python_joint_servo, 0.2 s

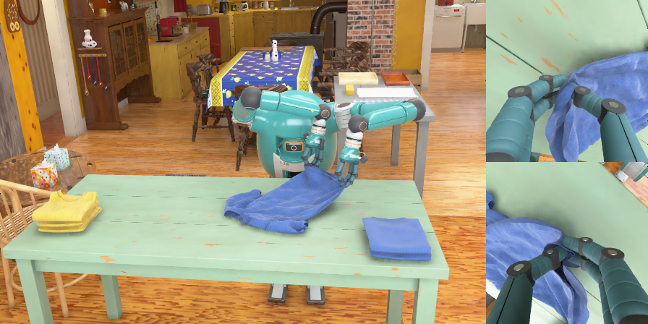R joints 149 23 -89 106 108 -88 -20, 354 78 874, 19 -21 -96, -61 74 -28, 0, tips 0 -6 143, 12 3 143, -12 7 145. L joints 120 87 -78 117 -78 72 6, 509 212 871, 17 -21 -96, 61 -74 27, 0, tips 0 5 143, 12 -6 145, -12 -7 145. Torso joints 324. Base. Camera 2356 140 1661, -92 -16 -35, -15 99 -4
right.servo_j([2.601, 0.402, -1.546, 1.843, 1.883, -1.532, -0.348])
right.gripper.move(0.000)
right.move_thumb(0.000, -0.006, 0.143)
right.move_index(0.012, 0.003, 0.143)
right.move_middle(-0.012, 0.007, 0.145)
left.servo_j([2.096, 1.525, -1.368, 2.034, -1.362, 1.265, 0.107])
left.gripper.move(0.000)
left.move_thumb(0.000, 0.005, 0.143)
left.move_index(0.012, -0.006, 0.145)
left.move_middle(-0.012, -0.007, 0.145)
torso.move(0.324)
base.move(0.000, 0.000, 0.000)

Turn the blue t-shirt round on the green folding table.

right.servo_j([2.567, 0.368, -1.539, 1.842, 1.861, -1.481, -0.312])
right.move_thumb(0.000, 0.010, 0.133)
right.move_index(0.012, -0.007, 0.138)
right.move_middle(-0.012, -0.008, 0.138)
left.servo_j([2.069, 1.547, -1.384, 2.061, -1.376, 1.287, 0.102])
left.move_thumb(0.000, -0.012, 0.134)
left.move_index(0.012, 0.007, 0.138)
left.move_middle(-0.012, 0.008, 0.138)
